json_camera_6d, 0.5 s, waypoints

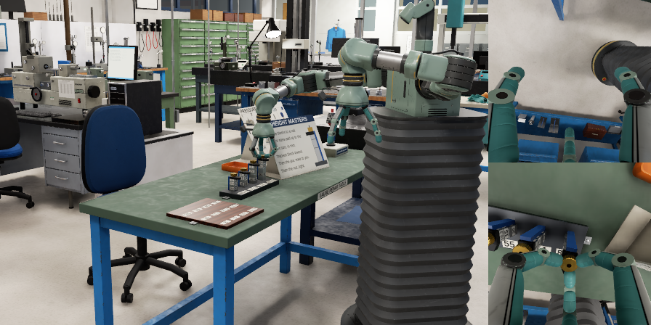R 78 -19 2322, -1 98 22, 78 -13 61, 19, tips 0 -19 132, 15 10 132, -13 8 131. L 312 -77 1657, -1 98 22, -13 -21 97, 142, tips 0 82 147, 71 -41 147, -71 -41 147. Base. Camera 582, 1 -98 -22
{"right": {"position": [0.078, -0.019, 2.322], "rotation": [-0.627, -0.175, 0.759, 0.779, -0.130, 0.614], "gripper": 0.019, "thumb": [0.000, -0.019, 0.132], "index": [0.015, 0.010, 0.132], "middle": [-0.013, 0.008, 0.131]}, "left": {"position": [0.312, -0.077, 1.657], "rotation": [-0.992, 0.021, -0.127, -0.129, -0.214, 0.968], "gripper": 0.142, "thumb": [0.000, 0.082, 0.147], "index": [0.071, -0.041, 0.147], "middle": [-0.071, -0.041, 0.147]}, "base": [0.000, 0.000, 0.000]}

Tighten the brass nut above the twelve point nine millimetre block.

{"right": {"position": [0.074, -0.018, 2.318], "rotation": [0.566, -0.176, 0.805, 0.824, 0.126, -0.552], "gripper": 0.004, "thumb": [0.000, -0.004, 0.121], "index": [-0.005, -0.005, 0.113], "middle": [0.004, -0.002, 0.117]}, "left": {"position": [0.312, -0.077, 1.657], "rotation": [-0.992, 0.021, -0.127, -0.129, -0.213, 0.968], "gripper": 0.142, "thumb": [0.000, 0.082, 0.147], "index": [0.071, -0.041, 0.147], "middle": [-0.071, -0.041, 0.147]}, "base": [0.000, 0.000, 0.000]}
